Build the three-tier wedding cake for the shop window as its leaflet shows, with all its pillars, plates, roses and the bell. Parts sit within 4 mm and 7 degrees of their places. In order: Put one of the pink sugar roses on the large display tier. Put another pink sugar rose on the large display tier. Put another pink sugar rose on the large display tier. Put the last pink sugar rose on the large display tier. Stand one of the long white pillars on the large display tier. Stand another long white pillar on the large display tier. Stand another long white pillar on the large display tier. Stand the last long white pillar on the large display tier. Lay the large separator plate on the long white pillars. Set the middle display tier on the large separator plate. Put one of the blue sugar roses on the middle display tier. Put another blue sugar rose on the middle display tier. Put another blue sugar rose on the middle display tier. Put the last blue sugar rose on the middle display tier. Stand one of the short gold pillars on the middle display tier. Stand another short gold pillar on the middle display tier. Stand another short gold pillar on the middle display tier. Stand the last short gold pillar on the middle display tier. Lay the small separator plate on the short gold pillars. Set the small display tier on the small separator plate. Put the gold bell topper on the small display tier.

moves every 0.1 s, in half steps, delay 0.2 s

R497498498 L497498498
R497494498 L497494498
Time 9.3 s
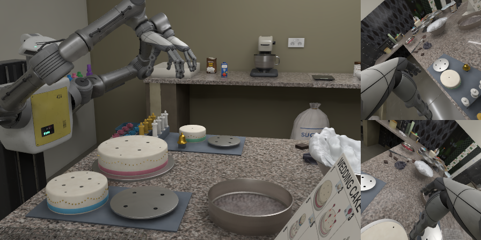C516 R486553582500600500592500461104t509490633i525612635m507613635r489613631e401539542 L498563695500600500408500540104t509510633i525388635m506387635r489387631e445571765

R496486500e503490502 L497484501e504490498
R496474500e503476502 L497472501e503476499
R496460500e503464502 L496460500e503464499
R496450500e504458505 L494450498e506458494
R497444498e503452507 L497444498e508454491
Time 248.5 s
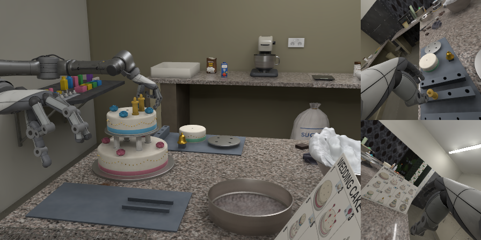C516 R449560411551582473573443462089t510498634i526603635m507604635r489544571e324522397 L463604671500600499401500488037t514476634i525422636m507423635r489456571e349560679

hold
L497498501
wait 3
L498498499
L499498497
hold
hold
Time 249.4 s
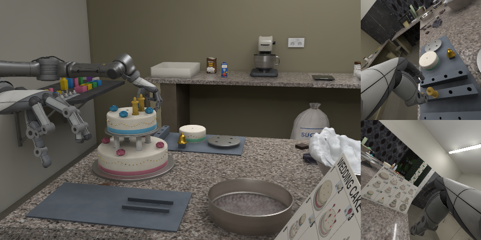C516 R449560411551582473573443462089t510498634i526603635m507604635r489544571e324522397 L463606671500600499401500488037t514476634i525422636m507423635r489456571e349561679

hold
L497514498
L497530498
L497544498
L497546501
L497544501
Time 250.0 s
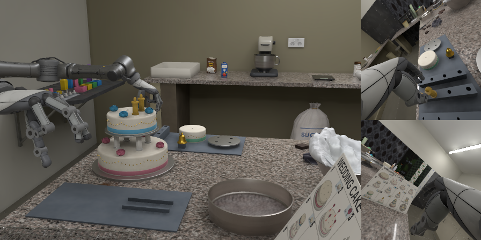C516 R449560411551582473573443462089t510498634i526603635m507604635r489544571e324522397 L463610671500600499401500488037t514476634i525422636m507423635r489456571e349564678

L497534501
L498528499
L497520501
L497510501
L497502501
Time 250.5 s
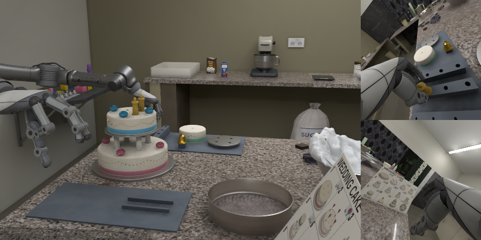C516 R449560411551582473573443462089t510498634i526603635m507604635r489544571e324522397 L463620671500600499401500488037t514476634i525422636m507423635r489456571e349568677

hold
hold
Lt500498500i500503500m500502500
Lt501494500i500507500m500505500
hold
Lt501495500i500507500m500505500
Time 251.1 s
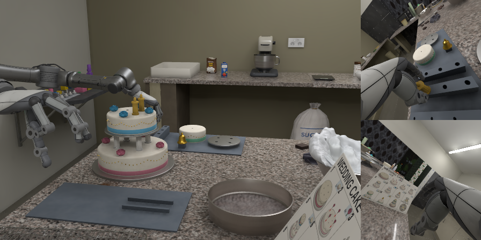C516 R449560411551582473573443462089t510498634i526603635m507604635r489544571e324522397 L463621671500600499401500488033t514474634i525425636m507424635r489456571e349569677

Lt501496500i500507500m500505500
Lt501496500i500507500m500505500
Lt501496500i500507499m500505500
Lt501496500i500507499m500505500
Lt501495500i500506500m500505500
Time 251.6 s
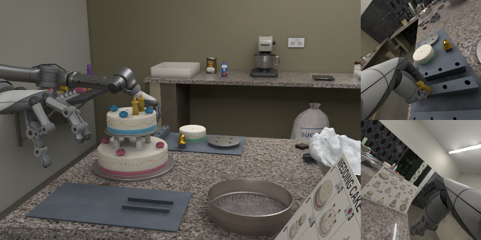C516 R449560411551582473573443462089t510498634i526603635m507604635r489544571e324522397 L463621671500600499401500488017t516467634i525436636m507432635r489456571e349569677

Lt500500499i500501500m500505500
Lm500505500
Lt501496499i500504499m500501500
Lt501488498i499507498m500502498r500500499
Lt502483496i499509497m500503497r500500497
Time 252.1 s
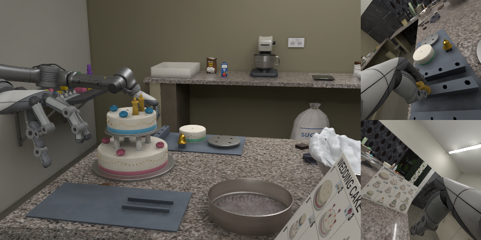C516 R449560411551582473573443462089t510498634i526603635m507604635r489544571e324522397 L463621671500600499401500488013t516468634i526438636m507438636r489456571e349569677

Lt502485496i498508497m500505497
Lt501486496i498509497r500500497
Lt501486496r500500497
Lt501486496r500500497
Lt501485496r500500497
L497496501t501485496i497510497m500506498r500499497
